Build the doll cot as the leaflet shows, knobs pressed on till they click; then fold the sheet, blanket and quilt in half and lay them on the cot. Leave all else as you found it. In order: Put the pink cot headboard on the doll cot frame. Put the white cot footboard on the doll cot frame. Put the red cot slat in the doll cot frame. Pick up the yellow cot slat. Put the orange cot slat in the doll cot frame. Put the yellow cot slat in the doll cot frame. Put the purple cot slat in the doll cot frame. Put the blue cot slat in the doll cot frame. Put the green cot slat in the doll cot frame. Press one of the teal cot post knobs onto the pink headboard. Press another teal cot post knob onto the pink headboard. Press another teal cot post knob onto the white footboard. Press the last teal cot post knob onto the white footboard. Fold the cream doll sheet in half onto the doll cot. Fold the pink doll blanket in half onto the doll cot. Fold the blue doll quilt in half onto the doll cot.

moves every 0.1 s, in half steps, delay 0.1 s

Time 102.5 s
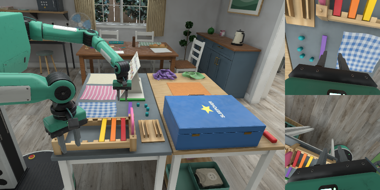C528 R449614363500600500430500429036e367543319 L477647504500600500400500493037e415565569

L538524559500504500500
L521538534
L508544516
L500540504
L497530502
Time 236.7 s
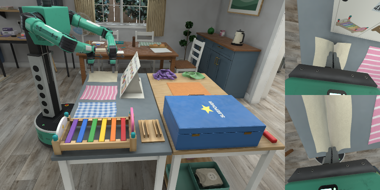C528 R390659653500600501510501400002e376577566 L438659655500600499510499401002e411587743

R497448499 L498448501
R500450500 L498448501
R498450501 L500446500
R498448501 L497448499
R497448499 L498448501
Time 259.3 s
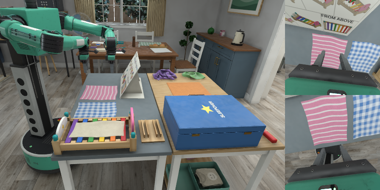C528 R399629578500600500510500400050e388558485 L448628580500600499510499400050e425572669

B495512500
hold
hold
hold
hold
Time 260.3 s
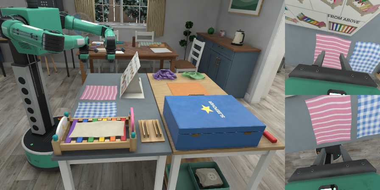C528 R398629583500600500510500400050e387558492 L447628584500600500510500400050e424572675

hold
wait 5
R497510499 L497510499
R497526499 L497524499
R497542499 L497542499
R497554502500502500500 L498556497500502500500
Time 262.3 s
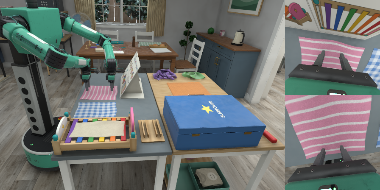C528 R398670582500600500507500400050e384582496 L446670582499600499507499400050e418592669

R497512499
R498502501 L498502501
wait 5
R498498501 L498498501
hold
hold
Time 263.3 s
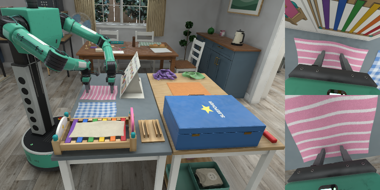C528 R398674582500600500507500400050e383584497 L446674582500600499507499400050e417593668

hold
R498500501 L498500501
R498502501 L498502501
R498504501 L498504501
R497504499 L497504499
R497504499 L497504499
R498504501 L497504499
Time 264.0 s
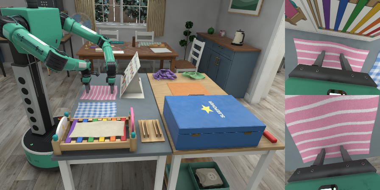C528 R398675582500600500507500400050e383585497 L446675582500600499507499400050e417594668

R498504501 L498506501
R498504501 L498506501
hold
hold
hold
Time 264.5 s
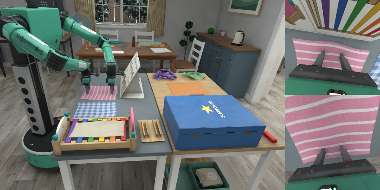C528 R398675582500600500507500400050e383585498 L446675582500600499506499400050e417594668

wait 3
R498504501500502500490 L498506501500500500490
R498504501500502500490 L498504501500500500490
R500504500500500500490 L498504501500500500490
L498504501500500500503
hold
R497504499499500498503
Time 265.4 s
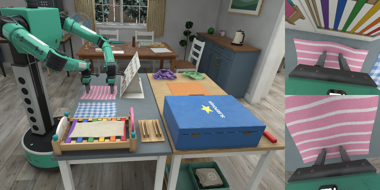C528 R398675582500600500507501400041e383585497 L446675582500600499506499400043e417594668

R497502499500500500496 L499504503500500500492
R498504501
R498504501
R498504501499500498492 L498506501
hold
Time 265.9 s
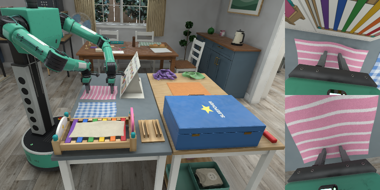C528 R398675582500600500507501400039e383585497 L446675582500600499506499400036e417594668

hold
R499504498500500500495 L498504501500500500493
hold
hold
hold
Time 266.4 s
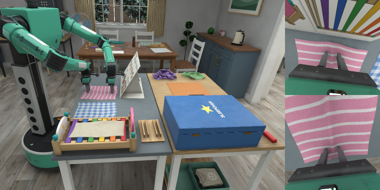C528 R398675583500600500507500400031e383585498 L446675582500600499506499400030e417594668

R499504498500500500492 L499506503500500500493
hold
L498504501
hold
R499504498498500501494 L498506501500500500494
hold
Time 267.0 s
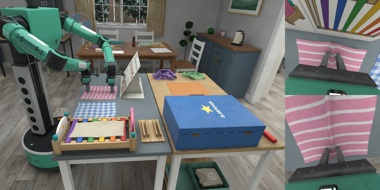C528 R398675583500600501507501400024e383585497 L446675582500600499506499400024e417594668

hold
L498504501
R497504499499500498492 L498504501500500500492
hold
R497504499500500500500
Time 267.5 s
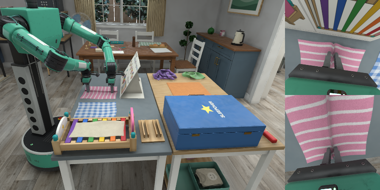C528 R398675583500600500507500400012e383585498 L446675582500600499506499400012e417594668

hold
R499504498500500500494 L498506504500498500494
R499504498500500500494 L498506504500498500494
L498504501
L498504501500500500495
hold
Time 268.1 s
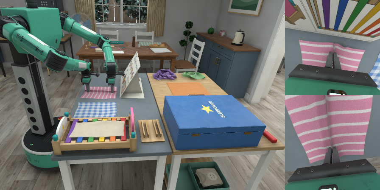C528 R398675583500600500507500400004e383585498 L446675582501600499507499400003e417594668

L498506501
hold
hold
L498504501
hold
hold
hold
L498506501
hold
L498504501
hold
R499506498
hold
R499504498 L498506501
hold
hold
L498504501
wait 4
L498506501
hold
L498504501
hold
hold
L498506501
hold
L498504501
hold
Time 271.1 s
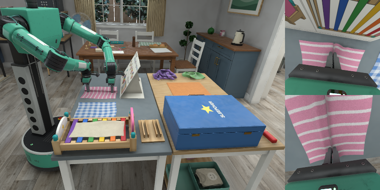C528 R398675583500600500507500400004e383585498 L446675582501600499507499400002e417594668

hold
hold
hold
L498506501
hold
L498504501
hold
hold
L498506501
hold
L498504501
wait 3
L498506501
hold
hold
R499498498 L498498501
R499490498 L498490501
R497476499 L498476501
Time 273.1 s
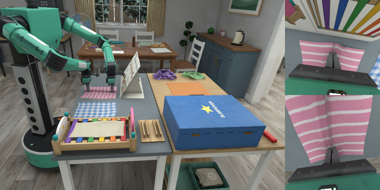C528 R398675582500600500507500400003e383585498 L446675582500600499507499400002e417594668

R496464500 L498464501
R497454499 L497454502501500502500
R499450498 L498448501
R499448498 L500444500
R499446498498498501500 L498444501
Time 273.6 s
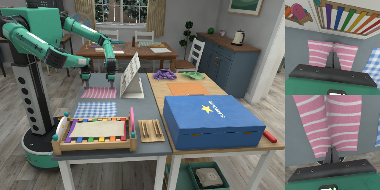C528 R398666582500600500507500400003e384580496 L446666582500600499507499400002e418590670

R497446499 L498444504500498500500
R497446499 L497446502
R497446499 L498446501
R499446498 L498446501
R499446498500498500500 L499446503502498499500
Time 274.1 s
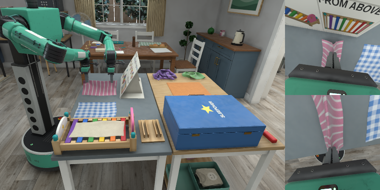C528 R398652582500600500508500400003e386572493 L446652582500600499508499400002e421584673

R499446498 L499444503
R497446499 L498444501
R497446499 L498446501
R499450498 L498450501501498502500
R499454498500498500500 L498452501
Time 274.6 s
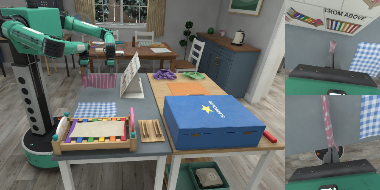C528 R398638581500600500509500400003e386564491 L446638583500600499509499400002e422577674

R497460499 L498458501
R497466499 L498466501
R498474501 L498474501
R498482501 L498482501
L498490501
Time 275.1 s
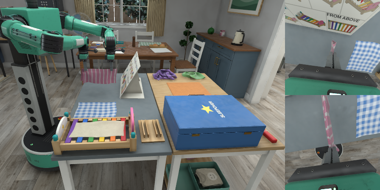C528 R398628581500600500510500401003e386558490 L446628583499600500509500400002e424573674

R497496499
hold
hold
hold
hold
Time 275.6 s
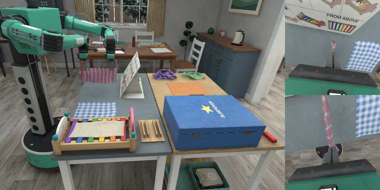C528 R398627581500600500510500401003e386557490 L446627583499600500509500400002e424572675

hold
hold
hold
hold
hold
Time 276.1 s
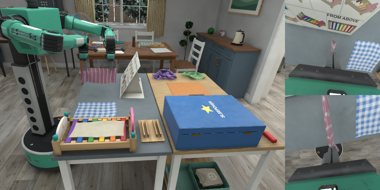C528 R398627581500600500510500400003e386557490 L446627583499600500509500400002e424572675

hold
B500499500
B503494500
B506486500
B510478500
B513470500
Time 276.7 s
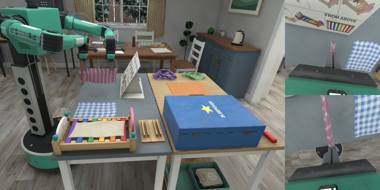C528 R398627578500600499510499401003e387557487 L447627580499600499510499400002e424572672

L499498494502500499500 B517462500
L498498497 B520455500
B522450500
B524444500
B527440501
